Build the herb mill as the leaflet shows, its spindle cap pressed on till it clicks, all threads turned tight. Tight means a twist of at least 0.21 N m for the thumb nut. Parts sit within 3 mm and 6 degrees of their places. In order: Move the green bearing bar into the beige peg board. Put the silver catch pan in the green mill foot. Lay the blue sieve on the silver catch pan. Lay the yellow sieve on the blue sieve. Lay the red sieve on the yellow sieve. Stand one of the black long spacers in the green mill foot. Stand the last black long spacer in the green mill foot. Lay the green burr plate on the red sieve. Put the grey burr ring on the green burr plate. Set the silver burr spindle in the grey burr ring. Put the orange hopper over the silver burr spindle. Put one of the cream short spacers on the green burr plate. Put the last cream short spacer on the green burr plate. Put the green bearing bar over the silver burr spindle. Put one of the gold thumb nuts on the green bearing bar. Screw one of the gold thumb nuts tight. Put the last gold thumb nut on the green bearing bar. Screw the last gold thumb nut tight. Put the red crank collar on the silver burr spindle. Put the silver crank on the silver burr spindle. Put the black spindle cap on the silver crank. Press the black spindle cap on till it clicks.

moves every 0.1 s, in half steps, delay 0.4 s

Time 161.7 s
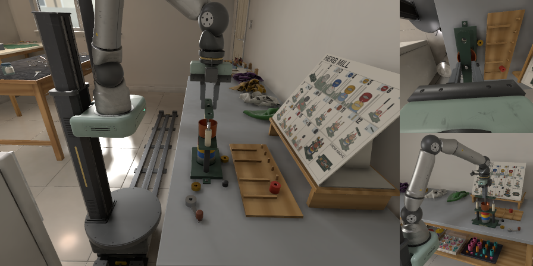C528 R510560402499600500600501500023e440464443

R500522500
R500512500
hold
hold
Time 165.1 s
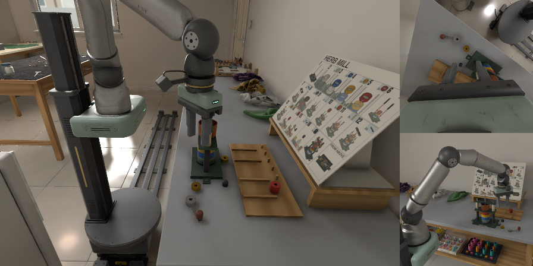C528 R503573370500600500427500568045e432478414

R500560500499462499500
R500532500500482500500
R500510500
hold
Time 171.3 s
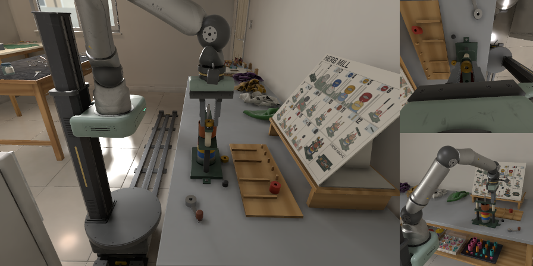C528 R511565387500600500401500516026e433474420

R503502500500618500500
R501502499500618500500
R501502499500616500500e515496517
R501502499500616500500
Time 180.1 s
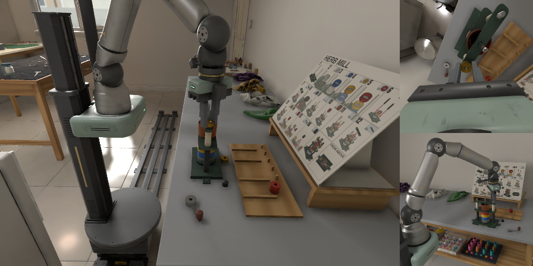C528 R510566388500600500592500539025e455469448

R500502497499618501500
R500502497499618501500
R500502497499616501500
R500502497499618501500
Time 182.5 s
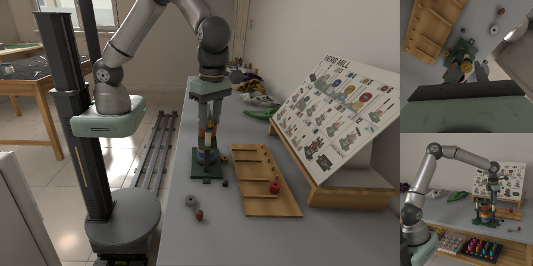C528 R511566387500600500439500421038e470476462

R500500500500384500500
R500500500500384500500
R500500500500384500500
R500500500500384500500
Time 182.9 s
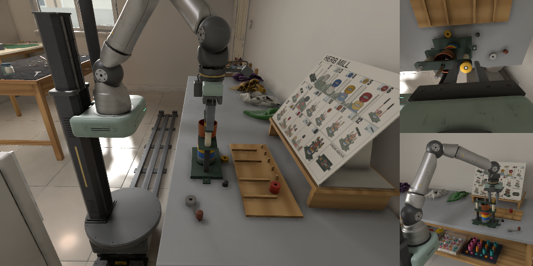C528 R511566387500600500524500403038e464472456

R500500500500382500500
R500500500500382500500
R500500500500384500500
R500500500500384500500
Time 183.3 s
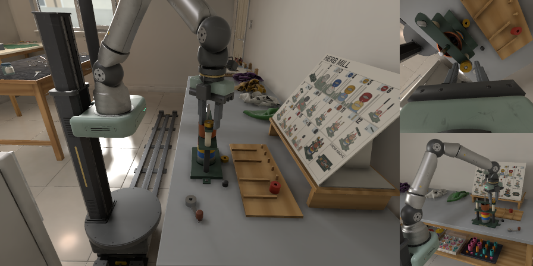C528 R511566387500600500591500458038e459470452

R500500500500384500500
R500500500500384500500
R499500501500382500500
R500500500500382500500
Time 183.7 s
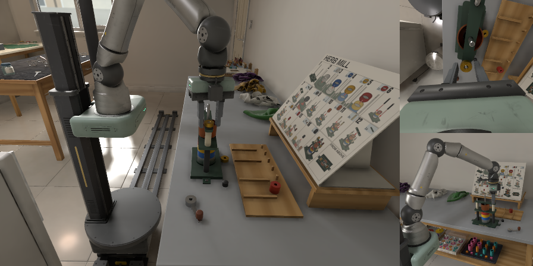C528 R511566387500600500589500545038e455469448

R500500500500384500500
R500500500499384501500
R500500500500384500500
R500500500500384500500
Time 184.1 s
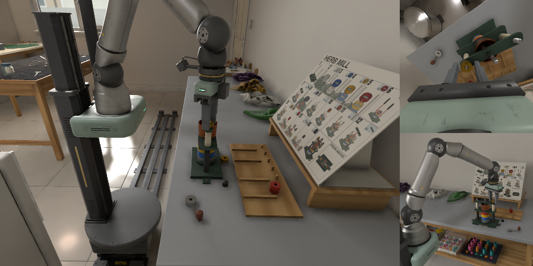C528 R511566387500600500520500598038e451469444

R499500499500384500500
R500500500500384500500
R500500500500382500500
R500500500500382500500
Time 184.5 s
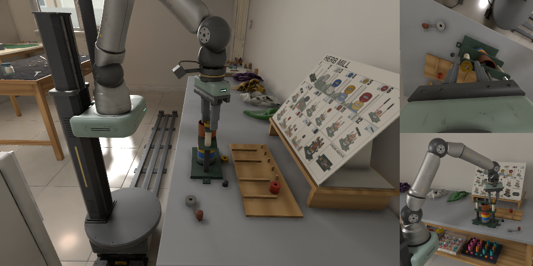C528 R511566387500600500436500577038e448469440

R500500500500384500500
R500500500500392500500
R500500500500434500500
R500500500500478500500
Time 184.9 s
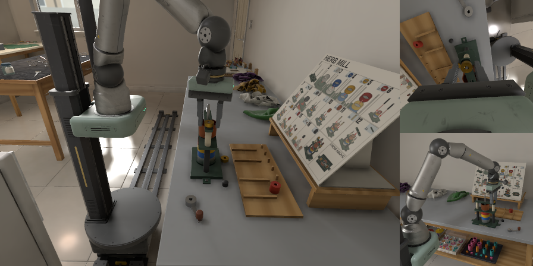C528 R511566387500600500400500498038e445469436

hold
R500500500500500500500
R500500500500500500481
hold
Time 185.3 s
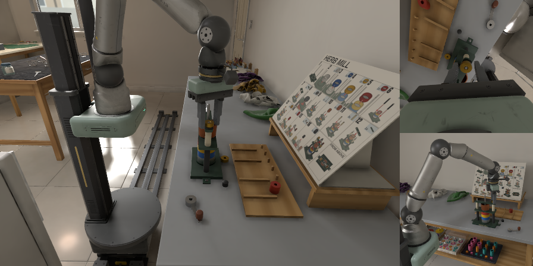C528 R511566387500600500414500448038e443469434

hold
hold
R500500500500508500492
R500500500500550500500
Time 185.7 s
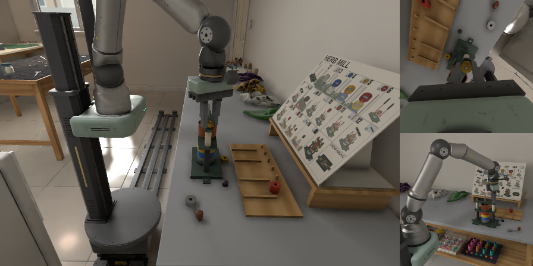C528 R511566387500600500415500448025e443469434

R500502500500594500500
R500502500500614500500
R500502500500618500500
R501502501500616500500
R501502501500616500500
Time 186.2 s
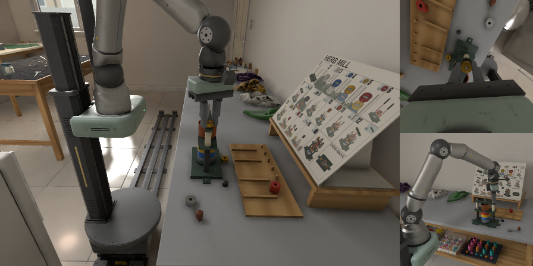C528 R511566387500600500404500472025e445469435

R501502501500618500500
R503502500500618500500
R503502500500616500500
R503502500500616500500
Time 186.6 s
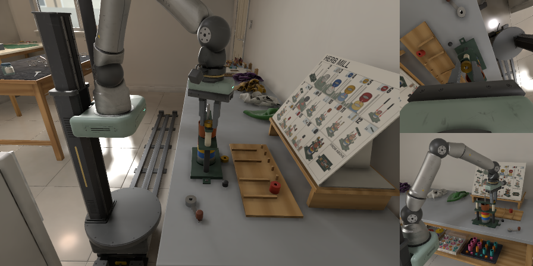C528 R510566387500600500418500557025e448469439

R503502500500618500500
R504502498500618500500
R503502497500616500500
R503502497500616500500
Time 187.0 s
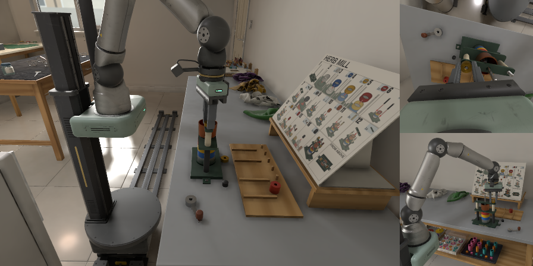C528 R510566387500600500494500600025e451469443

R503502497500618500500
R503502497500618500500
R501502496499616501500
R501502496499616501500
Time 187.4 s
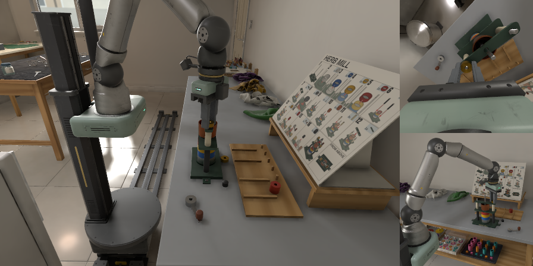C528 R510566387500600500574500567025e455469447

R501502496499618501500
R500502497499618501500
R500502497499618501500
R500502497499618501500
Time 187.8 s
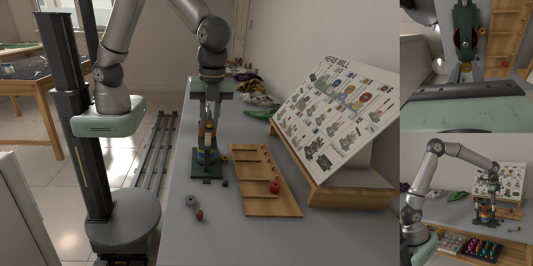C528 R511566388500600501599500484025e459470451

R500502497499616501500
R499502499500616500500
R499502499500618500500
R499502499499618501500
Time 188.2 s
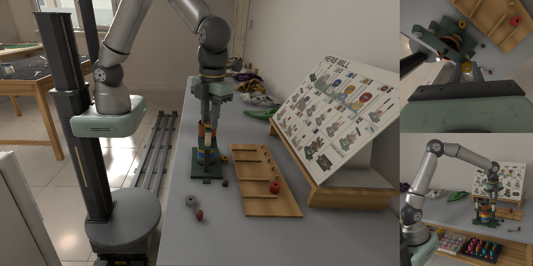C528 R511566387500600500548500413025e464472456

R499502499499616501500
R499502499500608500500e540528530
R500500500500568500500
hold
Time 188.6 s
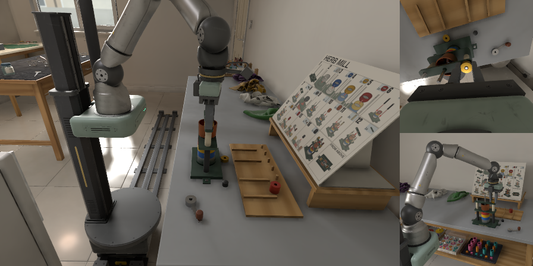C528 R511566387500600500462500408025e469475461

hold
R500500500500500500500
R500500500500500500513
hold
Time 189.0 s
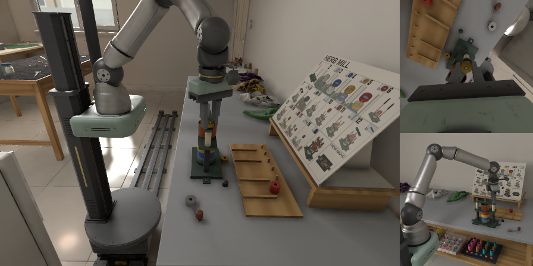C528 R511566387500600500415500448025e475479465

hold
hold
R500500500500492500500
R500500500500450500500
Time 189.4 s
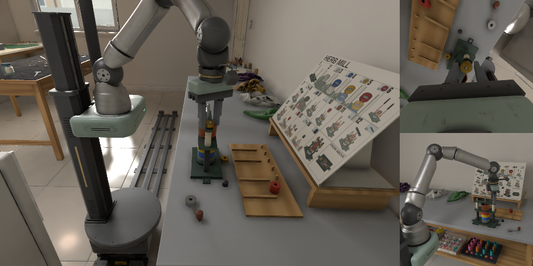C528 R511566387500600500414500448038e475479465

R500500500500406500500
R500500500500388500500
R500500500500384500500
R500500500500382500500
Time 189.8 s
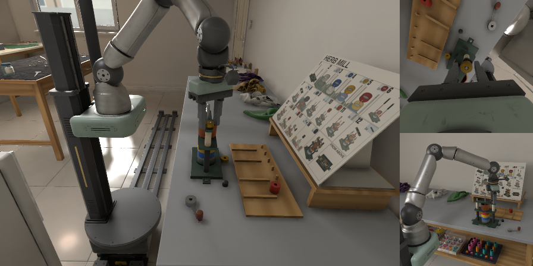C528 R511566387500600500424500435038e473478464

R499500499500384500500
R500500500500384500500
R500500500500384500500
R500500500500384500500
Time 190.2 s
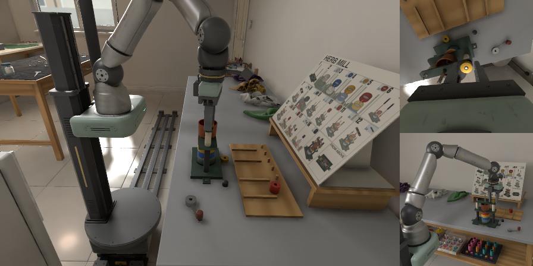C528 R511566387500600500502500400038e467474459

R500500500500384500500
R500500500500382500500
R500500500500382500500
R500500500500384500500
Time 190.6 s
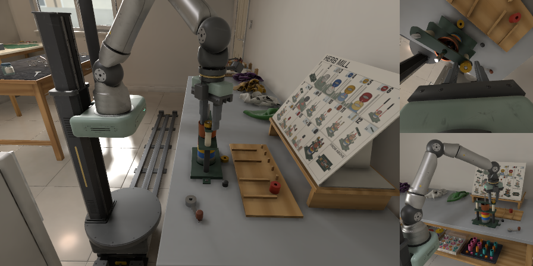C528 R511567387500600500579500439038e462471454

R500500500500384500500
R499500501500384500500
R500500500500384500500
R500500500500382500500
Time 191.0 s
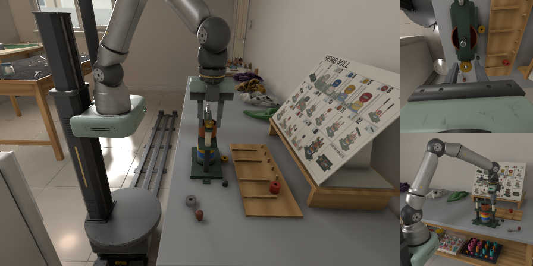C528 R511567387500600500597500524038e457470449

R500500500500382500500
R500500500500384500500
R500500500500384500500
R500500500500384500500
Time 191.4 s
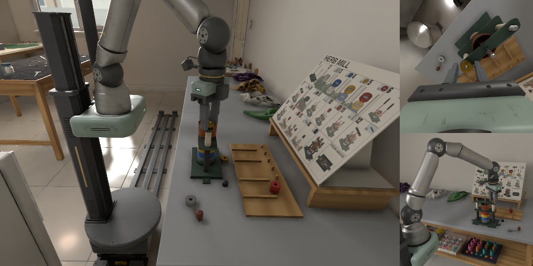C528 R511567387500600500541500591038e453469445

R500500500500384500500
R500500500500384500500
R500500500500382500500
R500500500500382500500
